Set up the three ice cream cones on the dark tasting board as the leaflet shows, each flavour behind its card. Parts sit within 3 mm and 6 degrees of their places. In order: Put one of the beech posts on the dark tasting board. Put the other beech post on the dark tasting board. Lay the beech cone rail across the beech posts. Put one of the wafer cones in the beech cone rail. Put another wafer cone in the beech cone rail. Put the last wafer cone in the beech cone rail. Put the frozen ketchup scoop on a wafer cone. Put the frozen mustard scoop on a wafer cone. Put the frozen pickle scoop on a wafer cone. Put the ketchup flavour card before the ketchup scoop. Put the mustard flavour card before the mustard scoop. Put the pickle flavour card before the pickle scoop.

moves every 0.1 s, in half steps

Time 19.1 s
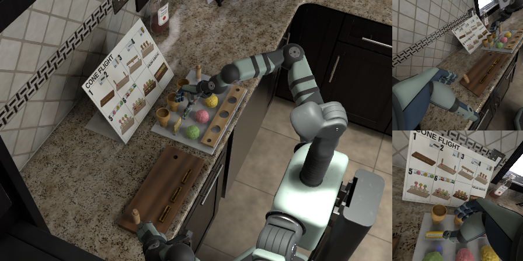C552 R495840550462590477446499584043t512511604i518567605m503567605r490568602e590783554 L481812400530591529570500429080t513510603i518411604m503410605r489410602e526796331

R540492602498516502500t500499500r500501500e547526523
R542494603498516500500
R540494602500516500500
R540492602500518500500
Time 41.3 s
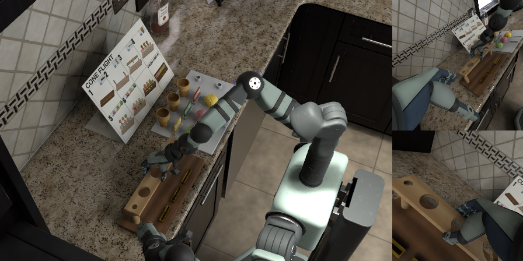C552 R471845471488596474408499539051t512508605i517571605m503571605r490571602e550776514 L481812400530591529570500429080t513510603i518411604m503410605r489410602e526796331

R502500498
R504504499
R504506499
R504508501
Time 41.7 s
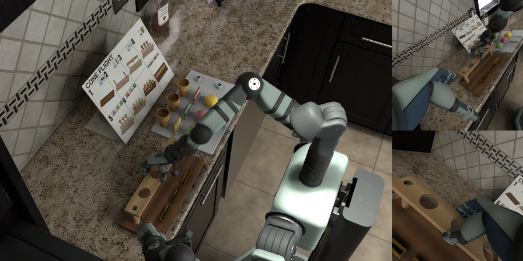C552 R471846471488596474408499538051t512508605i517571605m503571605r490571602e550776514 L481812400530591529570500429080t513510603i518411604m503410605r489410602e526796331

R502508500
R502510500
R504510501
R504508501t501524496i500487499r500496500
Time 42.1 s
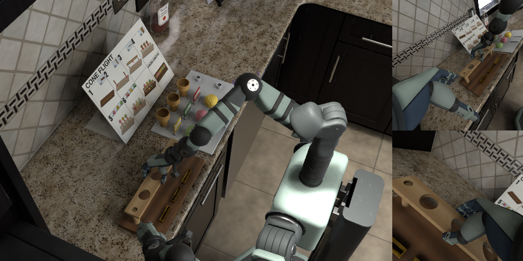C552 R471849471488596474408499538051t512508605i517571605m503571605r490571602e549778513 L481812400530591529570500429080t513510603i518411604m503410605r489410602e526796331

R504508503
R504508503
R504508501
R502508500
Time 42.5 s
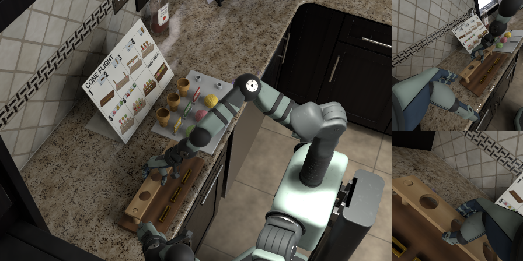C552 R471851471488596474408499538051t512508605i517571605m503571605r489571602e549779514 L481812400530591529570500429080t513510603i518411604m503410605r489410602e526796331

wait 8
Rt501516498i500491500m501495499r500497500
Rt500504500i500498500m500499500r500499500
Rt500499500i500501500m500501500r500501500
hold
Ri500501500m500501500r500501500
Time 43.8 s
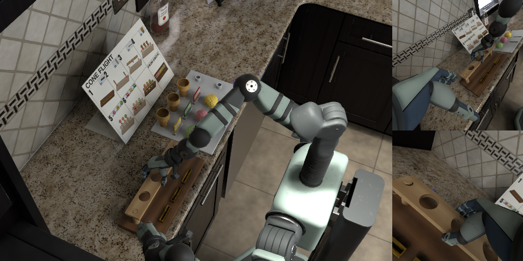C552 R471851471488596474408499539055t512506605i517573605m503573605r489572602e549779514 L481812400530591529570500429080t513510603i518411604m503410605r489410602e526796331

Rt500499500i500501500m500501500r500502500
Rt500497500i500504500m500504500r500504500
Rt500493500i500506500m500506500r500506500
Rt500495500m500504500
Ri500501500
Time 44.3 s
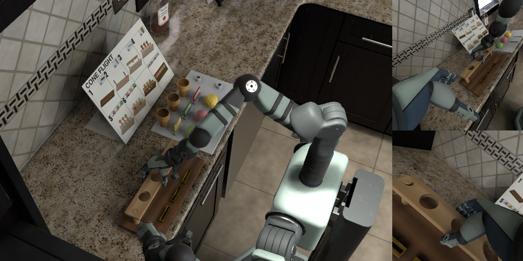C552 R471851471488596475408499539065t512500605i517579605m503578605r489577602e549779514 L481812400530591529570500429080t513510603i518411604m503410605r489410602e526796331

R504494503t500498500i500501500m500502500r500503500
R503484505
R507472509t500498500i500502500m500503500r500503500
R509462523500502502500
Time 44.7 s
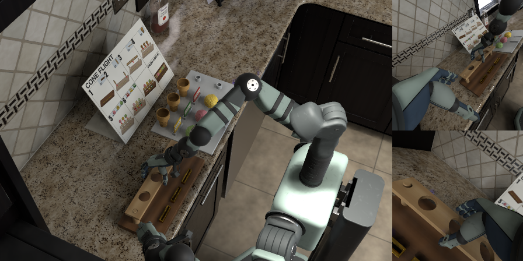C552 R471849471488596475408499538069t512498605i517580605m503580605r489580602e550777514 L481812399530591529570500429080t513510603i518411604m503410605r489410602e526796331

R514456542500504502500
R521460569498506500500
R524466590498508502500
R527478599498516502500
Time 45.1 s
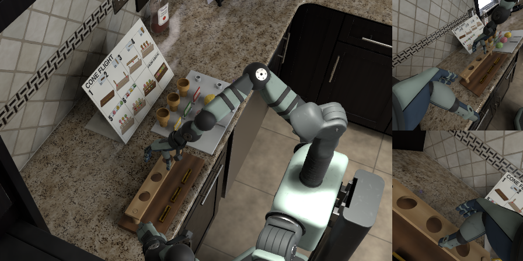C552 R475841484486596474409498542071t512498605i517581605m503581605r489581602e557773523 L481812399530591529570500429080t513510603i518411604m503410605r489410602e526796331

R529488599497524504500i500501500
R529494599495526503500e541508554
R530496603497524504500
R530498605497522504500
